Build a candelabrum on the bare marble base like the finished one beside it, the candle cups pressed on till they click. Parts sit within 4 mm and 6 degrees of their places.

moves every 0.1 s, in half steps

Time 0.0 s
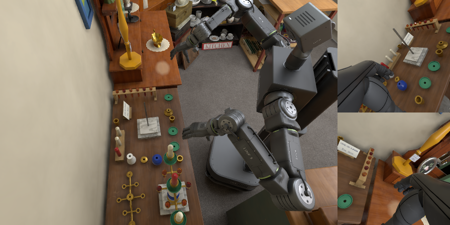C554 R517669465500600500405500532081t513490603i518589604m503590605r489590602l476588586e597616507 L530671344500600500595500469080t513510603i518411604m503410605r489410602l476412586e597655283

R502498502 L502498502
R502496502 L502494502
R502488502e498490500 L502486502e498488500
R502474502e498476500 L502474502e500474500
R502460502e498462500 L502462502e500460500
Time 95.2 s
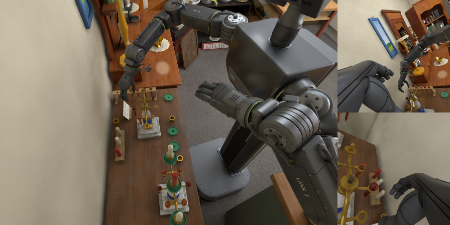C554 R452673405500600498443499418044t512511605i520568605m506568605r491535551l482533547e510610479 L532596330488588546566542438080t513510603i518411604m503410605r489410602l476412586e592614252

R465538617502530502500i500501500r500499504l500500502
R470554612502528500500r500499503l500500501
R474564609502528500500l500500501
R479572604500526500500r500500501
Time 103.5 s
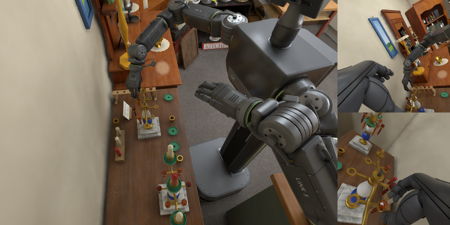C554 R461674408499600498474498403032t512516605i520561606m506562606r491535549l481534545e515610484 L532596330488588546566542438080t513510603i518411604m503410605r489410602l476412586e591614252

R504468605502490498500r500500504l500500503
R508498619502490498500t500498500r500500502l500500503
R508524619502490498500r500500502
R504550609502492500500
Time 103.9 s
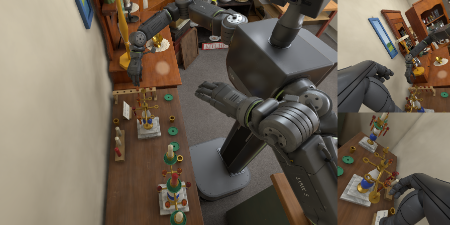C554 R462672428500600499480499402045t512510605i520568606m506568606r491535553l481534548e524609492 L533596331488588546566542438080t513510603i518411604m503410605r489410602l476412586e591614252

R503570599502492500500l501500501
R512584585502494500500r500500501
R524592575502494500500
R539596564
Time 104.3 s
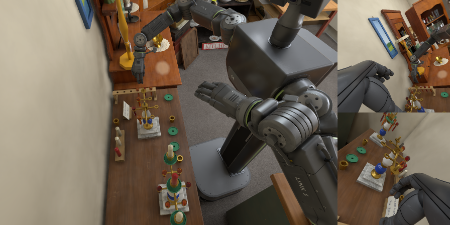C554 R464686444501600499484500401045t512510605i520568606m506568606r491534554l482534549e527611493 L532596331488588546566542438080t513510603i518411604m503410605r489410602l476412586e591614252

R547596556502496500500r500499501l500499501
R547584542
R538568529500496502500e500510498
R523548516
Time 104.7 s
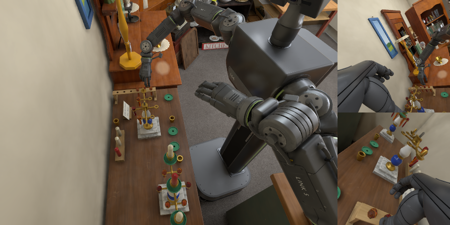C554 R472701452501600500486500401045t512510605i520568606m506568606r491534555l482533550e529614494 L532596331488588546566542438080t513510603i518411604m503410605r489410602l476412586e591614252

R512530508
R507514503
hold
hold
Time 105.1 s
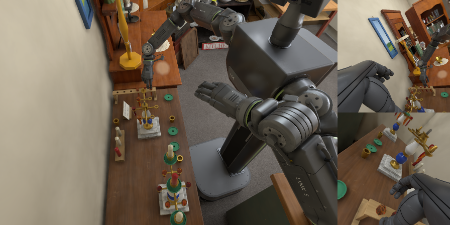C554 R473705453500600500487500401045t512510605i520568606m506568606r491534555l482532550e528615494 L532596331488588546566542438080t513510603i518411604m503410605r489410602l476412586e592614252

hold
R502512498t500505500i500495500m500494500
R501528496
R501538496i500494500m500494500
R502538498t500505500i500494500m500494500
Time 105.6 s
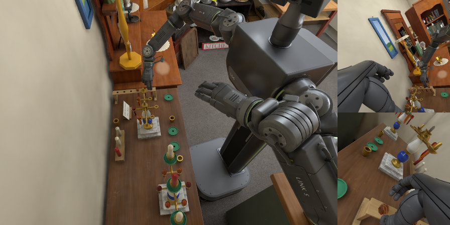C554 R473708453500600500487500401037t512514605i520564606m506563606r491534555l482532550e526617492 L532596331488588546566542438080t513510603i518411604m503410605r489410602l476412586e592614252

R502528500t500505500i500494500m500494500
R502520502t500505500i500493500m500494500
R502510500t500505500i500493500m500494500
Rt500506500i500493500m500494500
